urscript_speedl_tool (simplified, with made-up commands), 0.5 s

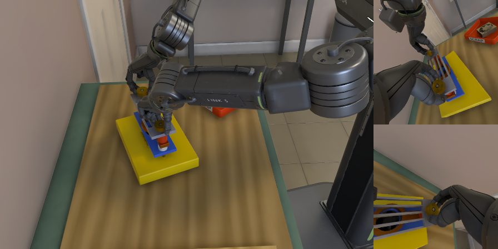R -134 602 825, 1 100 0, -96 0 28, 23, tips 12 23 104, 21 58 106, 5 58 104, -9 36 47, -18 35 43. L -79 602 683, 0 100 0, 52 0 -86, 41, tips 13 -12 105, 20 -66 105, 5 -66 105, -9 -34 55, -18 -33 50. Base. Camera 757, -2 66 75, 100 3 0

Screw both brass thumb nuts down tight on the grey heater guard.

right: speedl(in_tool([0.001, 0.002, 0.001, 0.00, 0.00, 0.03]), a=5)
right: rq_move(175)
right: set_thumb([-0.016, -0.045, 0.014])
right: set_index([0.006, 0.034, 0.009])
right: set_middle([0.000, 0.013, 0.005])
right: set_ring([0.000, 0.000, 0.000])
right: set_little([0.000, 0.000, 0.000])
left: speedl(in_tool([0.000, 0.000, 0.000, 0.00, 0.00, 0.00]), a=5)
left: rq_move(126)
left: set_thumb([0.000, 0.000, 0.000])
left: set_index([0.000, 0.000, 0.000])
left: set_middle([0.000, 0.000, 0.000])
left: set_ring([0.000, 0.000, 0.000])
left: set_little([0.000, 0.000, 0.000])
set_base([0.000, 0.000, 0.000])
